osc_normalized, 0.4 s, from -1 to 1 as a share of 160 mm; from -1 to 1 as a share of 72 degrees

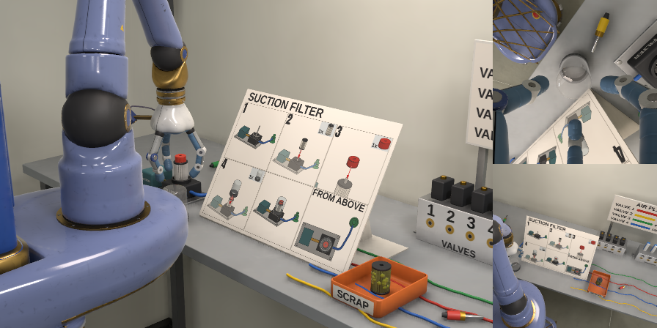R 336 171 937, 0 0 -100, 99 17 -1, 66, tips 0 -41 147, 35 20 147, -35 21 147. Base. Camera -554 -1049 1448, 64 71 -31, 74 -67 -1

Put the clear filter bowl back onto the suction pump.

[0.002, -0.002, -0.270, 0.000, 0.000, 0.000, 0.07, 0.000, 0.000, 0.000, 0.000, 0.000, 0.000, 0.000, 0.000, 0.000, 0.000, 0.000, 0.000]
